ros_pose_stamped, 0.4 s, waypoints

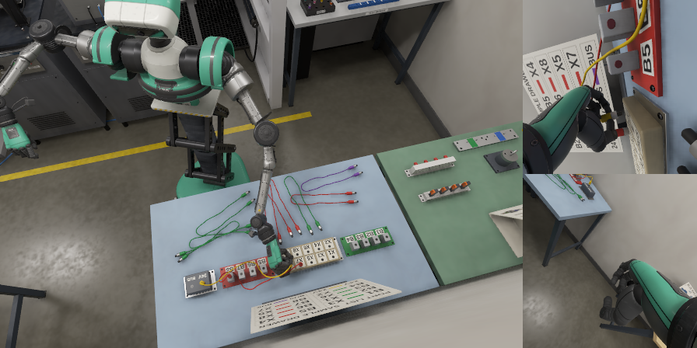R 384 -506 1080, 7 -6 -100, 77 64 1, 14, tips 17 26 106, 17 67 108, 6 43 74, -10 40 66, -21 39 59. L 603 591 911, 13 88 -46, -99 9 -12, 3, tips 16 -33 107, 19 -57 109, 7 -45 62, -10 -44 56, -22 -41 51. Base. Camera 801 542 2021, -46 -12 -88, -20 98 -3
right_pose: {position: {x: 0.3842, y: -0.5058, z: 1.0804}, orientation: {x: 0.423, y: 0.905, z: -0.014, w: 0.045}}
right_gripper: {position: 0.0141}
right_thumb: {thumb_x: 0.0170, thumb_y: 0.0263, thumb_z: 0.1064}
right_index: {index_x: 0.0174, index_y: 0.0674, index_z: 0.1075}
right_middle: {middle_x: 0.0059, middle_y: 0.0434, middle_z: 0.0737}
right_ring: {ring_x: -0.0102, ring_y: 0.0404, ring_z: 0.0660}
right_little: {little_x: -0.0213, little_y: 0.0394, little_z: 0.0590}
left_pose: {position: {x: 0.6030, y: 0.5905, z: 0.9108}, orientation: {x: -0.599, y: 0.610, z: 0.312, w: 0.416}}
left_gripper: {position: 0.0027}
left_thumb: {thumb_x: 0.0163, thumb_y: -0.0335, thumb_z: 0.1068}
left_index: {index_x: 0.0193, index_y: -0.0574, index_z: 0.1092}
left_middle: {middle_x: 0.0067, middle_y: -0.0450, middle_z: 0.0622}
left_ring: {ring_x: -0.0099, ring_y: -0.0435, ring_z: 0.0558}
left_little: {little_x: -0.0218, little_y: -0.0415, little_z: 0.0506}
base: {forward: 0.0000, left: 0.0000, turn_left: 0.000}

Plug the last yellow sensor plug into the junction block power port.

right_pose: {position: {x: 0.3843, y: -0.5055, z: 1.0806}, orientation: {x: 0.423, y: 0.905, z: -0.014, w: 0.045}}
right_gripper: {position: 0.0150}
right_thumb: {thumb_x: 0.0172, thumb_y: 0.0259, thumb_z: 0.1063}
right_index: {index_x: 0.0174, index_y: 0.0670, index_z: 0.1080}
right_middle: {middle_x: 0.0058, middle_y: 0.0435, middle_z: 0.0739}
right_ring: {ring_x: -0.0103, ring_y: 0.0407, ring_z: 0.0652}
right_little: {little_x: -0.0213, little_y: 0.0394, little_z: 0.0587}
left_pose: {position: {x: 0.6029, y: 0.5948, z: 0.9079}, orientation: {x: -0.599, y: 0.610, z: 0.312, w: 0.415}}
left_gripper: {position: 0.0000}
left_thumb: {thumb_x: 0.0180, thumb_y: -0.0404, thumb_z: 0.1040}
left_index: {index_x: 0.0203, index_y: -0.0492, index_z: 0.1048}
left_middle: {middle_x: 0.0068, middle_y: -0.0451, middle_z: 0.0622}
left_ring: {ring_x: -0.0100, ring_y: -0.0437, ring_z: 0.0557}
left_little: {little_x: -0.0210, little_y: -0.0405, little_z: 0.0513}
base: {forward: -0.0001, left: -0.0002, turn_left: 0.000}
